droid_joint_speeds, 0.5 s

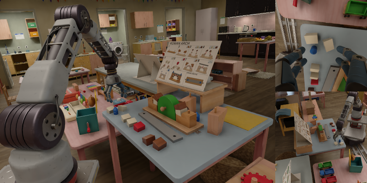R joints 10 43 84 -5 57 43, 923 -129 95, -6 -7 -100, 64 -77 1, 85, tips 18 -50 146, 18 50 147, -18 50 147, -18 -50 147. Torso joints 332. Base. Camera -126 -319 472, 95 5 -31, 2 -100 -9

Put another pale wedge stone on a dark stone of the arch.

[-0.18, 0.14, -0.09, -0.07, 0.04, 0.18, 0.33, 0.000, 0.000, 0.000, 0.000, 0.000, 0.000, 0.000, 0.000, 0.000, 0.000, 0.000, 0.000, 0.000, 0.000, 0.000, 0.000]
